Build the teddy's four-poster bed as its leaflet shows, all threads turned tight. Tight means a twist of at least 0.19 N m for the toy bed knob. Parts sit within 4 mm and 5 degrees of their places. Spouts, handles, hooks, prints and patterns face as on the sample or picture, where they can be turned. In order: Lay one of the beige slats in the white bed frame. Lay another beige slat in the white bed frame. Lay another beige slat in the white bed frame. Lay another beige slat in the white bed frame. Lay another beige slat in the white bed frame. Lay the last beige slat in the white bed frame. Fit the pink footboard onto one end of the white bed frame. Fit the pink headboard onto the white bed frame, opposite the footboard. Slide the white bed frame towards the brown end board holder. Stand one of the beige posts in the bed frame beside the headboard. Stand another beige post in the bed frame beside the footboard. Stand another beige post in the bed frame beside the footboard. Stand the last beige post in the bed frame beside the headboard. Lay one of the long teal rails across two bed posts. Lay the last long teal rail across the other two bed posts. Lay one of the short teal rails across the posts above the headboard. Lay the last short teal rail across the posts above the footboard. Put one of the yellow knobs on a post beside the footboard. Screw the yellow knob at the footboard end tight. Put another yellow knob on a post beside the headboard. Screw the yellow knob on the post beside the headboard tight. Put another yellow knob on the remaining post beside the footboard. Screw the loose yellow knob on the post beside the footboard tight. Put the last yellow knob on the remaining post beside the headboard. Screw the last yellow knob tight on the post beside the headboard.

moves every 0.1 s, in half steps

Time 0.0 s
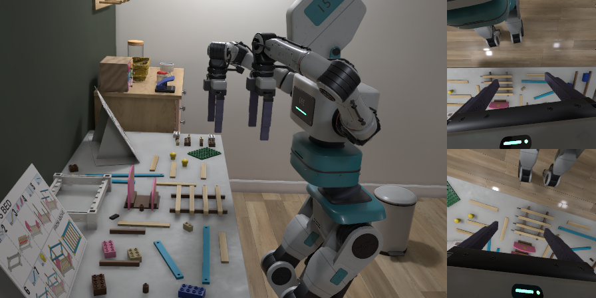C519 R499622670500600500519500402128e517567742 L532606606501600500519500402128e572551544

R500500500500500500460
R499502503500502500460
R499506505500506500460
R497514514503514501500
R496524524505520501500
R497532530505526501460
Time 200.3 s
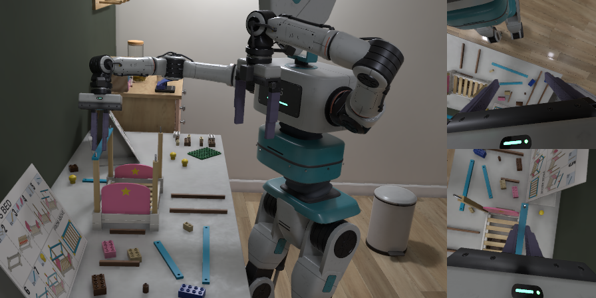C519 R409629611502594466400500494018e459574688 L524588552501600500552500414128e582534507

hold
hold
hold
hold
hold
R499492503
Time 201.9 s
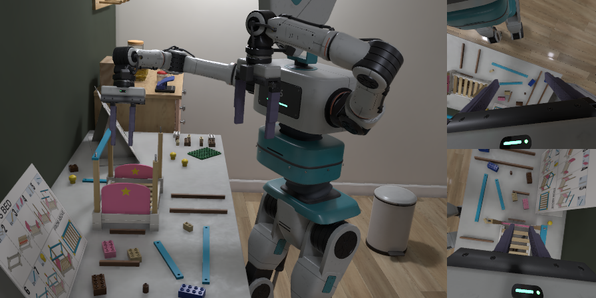C519 R429620600501594466400499494039e460569689 L524588552501600500552500414128e582535507

R581510441
R576524444
R571540448499500498500
R568554450
R564562452499500498500
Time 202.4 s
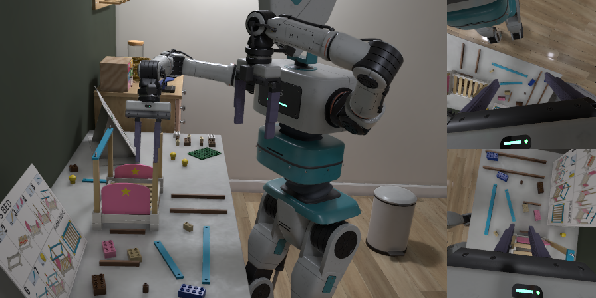C519 R450626584501594466400499495039e458570680 L524588552501600500552500414128e582535507

R563566453
R564568454500502500500
R564568454
R563568453e501522448
R563568453
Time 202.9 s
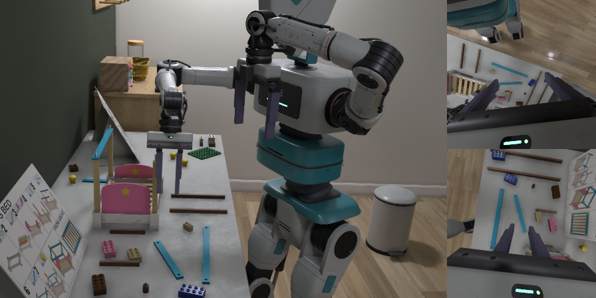C519 R469647570501594467400499496039e458577667 L524588552501600500552500414128e582534507

R564568454499502498500
R562568455
R561566454
R563566453
R561566454
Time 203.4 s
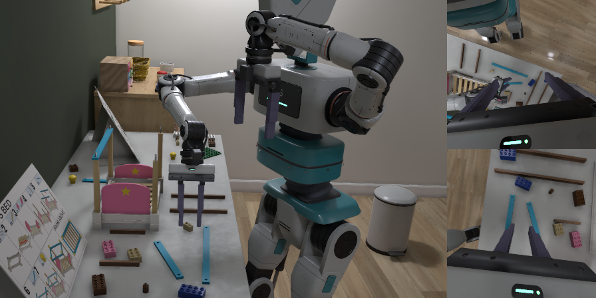C519 R485663559501594467400500497039e462587650 L524588552501600500552500414128e582534507

R555560460498502501500
R548550467
R534536475
R520522483
R510510494
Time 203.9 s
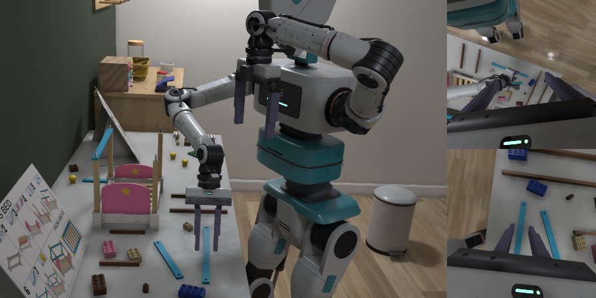C519 R498677549501594466400500498039e468595639 L524588552501600500552500414128e582534507

hold
hold
hold
hold
R499504498
R499510494
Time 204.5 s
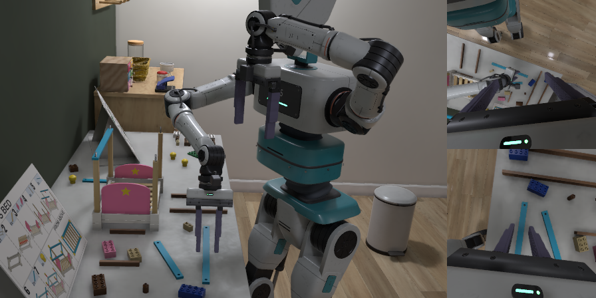C519 R498678549501594466400500498039e468595639 L524588552501600500552500414128e582534507

R499520491
R498528489
R498530489
R501526490
R501522490
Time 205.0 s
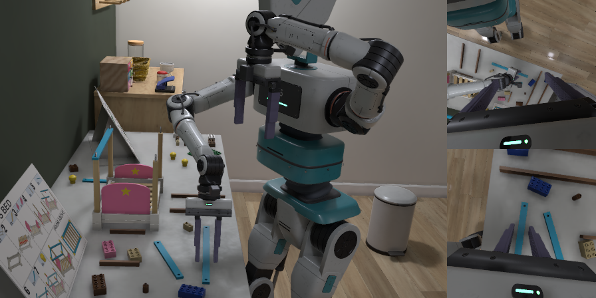C519 R498685546501594466400500498039e471599636 L524588552501600500552500414128e582534507

R498520492
R500514496
R501508497
hold
R500502500
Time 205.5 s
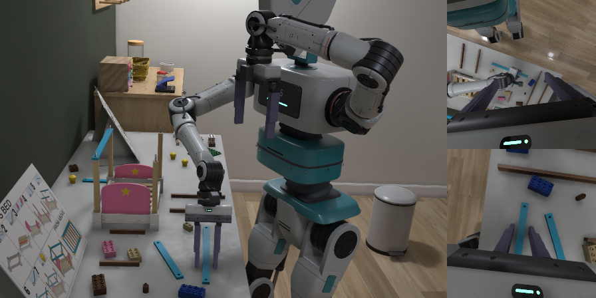C519 R498688545501594466400500498039e472601635 L524588552501600500552500414128e582534507

R500500500500500500460
hold
hold
hold
hold
hold
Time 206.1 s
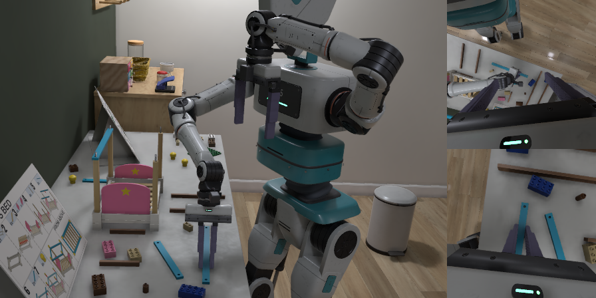C519 R498688545501594466400500498018e472601635 L524588552501600500552500414128e582534507

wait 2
R500494500
R500486500
R498470501
R497458507e489470505
R491446520
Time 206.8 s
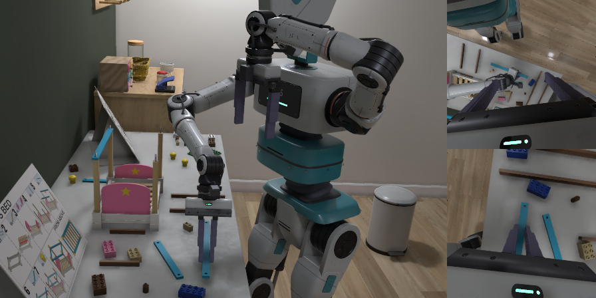C519 R497682546501594466400500498018e470598636 L524588552501600500552500414128e582534507

R481438535
R473436552502498499500
R467434565
R462434572
R460434576
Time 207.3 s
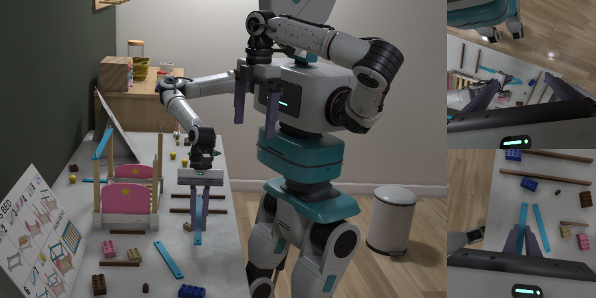C519 R490665560501594466400500497018e461587652 L524588552501600500552500414128e582534507

R461434578504498500500
R461434578
R461434575e490456583
R460434576
R460432576502498499500
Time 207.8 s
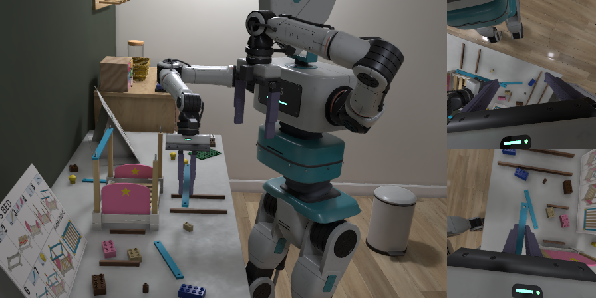C519 R479646581501594467400500496018e458576675 L524588552501600500552500414128e582534507

R460434576
R461434575
R461434575504498500500
R460432576
R460434573
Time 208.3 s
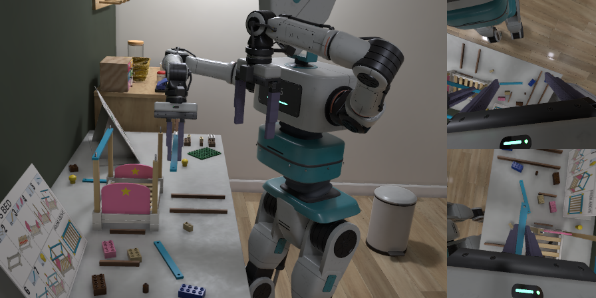C519 R468628601502595468400500495018e462569698 L524588552501600500552500414128e582534507

R462440572502498499500
R465450566
R473470552
R481488535
R488502519
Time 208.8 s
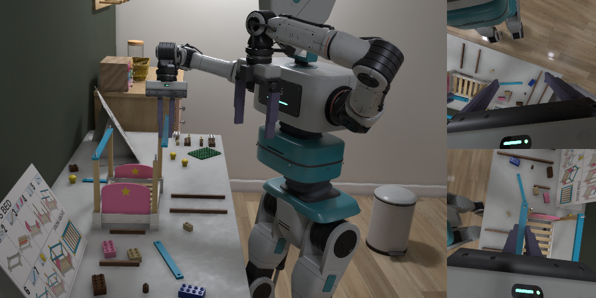C519 R460617617502595469400500494018e468568711 L524588552501600500552500414128e582534507

R495510508
R498510501
hold
hold
hold
hold
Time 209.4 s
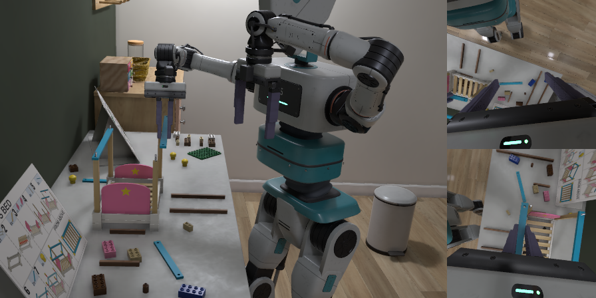C519 R459619618502595469400500494018e468569712 L524588552501600500552500414128e582534507

R495502496e499492494
R488506491
R480510486
R476514484
R481514488
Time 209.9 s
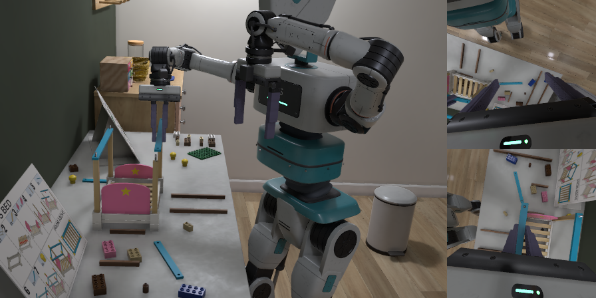C519 R455621615502595469400501494018e467569709 L524588552501600500552500414128e582534507

R490512495
R497510499
R500510500
R500508500
R500508500
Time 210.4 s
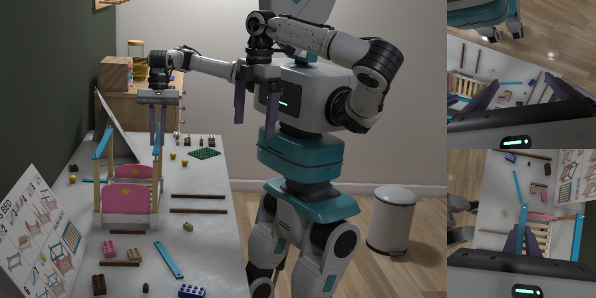C519 R454624614502595469400500494018e466570709 L524588552501600500552500414128e582534507

R500506500
R500506500
R500508500
R500510500
R500512500499500498500
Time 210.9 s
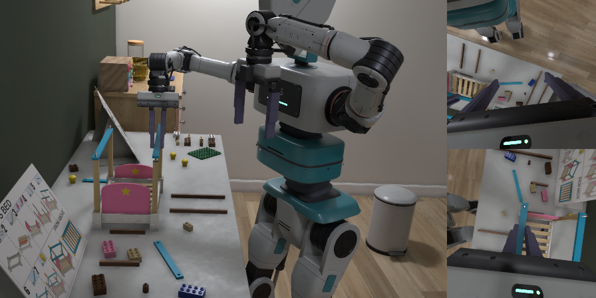C519 R454626614502595469400500494018e466570709 L524588552501600500552500414128e582534507

R500512500497500499500
R500514500496500500500
R500514500
R498510501497500499500
hold
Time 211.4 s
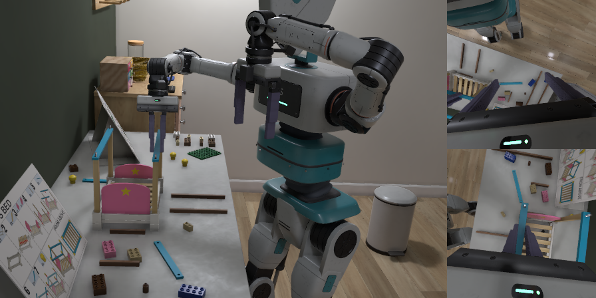C519 R454629614503594466400501494018e467572710 L524588552501600500552500414128e582534507

hold
hold
hold
R500500500500500500517
hold
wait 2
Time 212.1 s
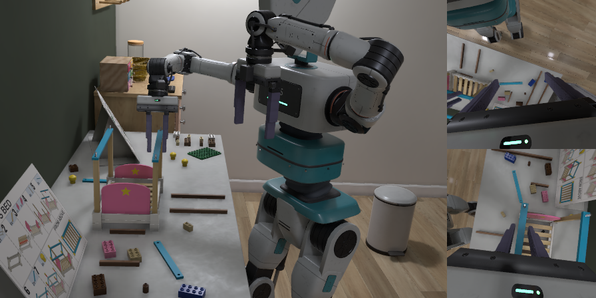C519 R454629614503594466400501494035e467572711 L524588552501600500552500414128e582534507

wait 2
R499494503
R499484505
R501472509500502500500
R506464513502504499504
R514466515502512496500
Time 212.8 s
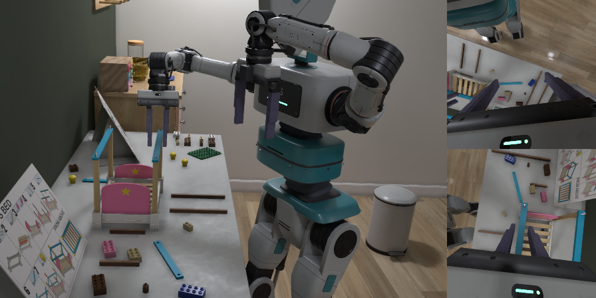C519 R454624616503594466400501495035e468571712 L524588552501600500552500414128e582534507

R522472510503520493500
R531484500504526491500
R534494486505530490500
R534500475507534489500e486480469
R531502467507536489500
